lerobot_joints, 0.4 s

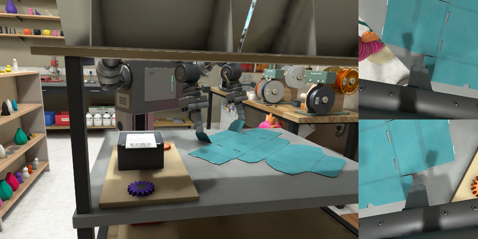R joints 121 24 -115 112 -67 2 -5, 557 -174 61, 34 0 -94, 3 -100 1, 0. L joints 122 16 -114 112 -68 3 5, 545 132 61, 35 3 -94, 4 -100 -2, 0. Torso joints 614. Base. Camera 1087 -806 289, -69 69 -23, 70 71 3
{"right_j1.pos": 121.3, "right_j2.pos": 23.5, "right_j3.pos": -115.0, "right_j4.pos": 111.7, "right_j5.pos": -67.3, "right_j6.pos": 2.4, "right_j7.pos": -5.3, "right_grip.pos": 0, "left_j1.pos": 121.7, "left_j2.pos": 16.3, "left_j3.pos": -114.0, "left_j4.pos": 111.5, "left_j5.pos": -68.4, "left_j6.pos": 2.9, "left_j7.pos": 5.4, "left_grip.pos": 0, "t1.pos": 613.6, "forward.pos": 0.0, "left.pos": 0.0, "turn_left.pos": 0.0}

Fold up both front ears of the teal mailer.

{"right_j1.pos": 120.2, "right_j2.pos": 17.4, "right_j3.pos": -112.8, "right_j4.pos": 109.6, "right_j5.pos": -67.5, "right_j6.pos": 3.0, "right_j7.pos": -1.1, "right_grip.pos": 0, "left_j1.pos": 121.0, "left_j2.pos": 10.0, "left_j3.pos": -112.6, "left_j4.pos": 107.2, "left_j5.pos": -67.9, "left_j6.pos": 4.4, "left_j7.pos": 7.8, "left_grip.pos": 0, "t1.pos": 613.7, "forward.pos": -0.2, "left.pos": 0.0, "turn_left.pos": 0.0}
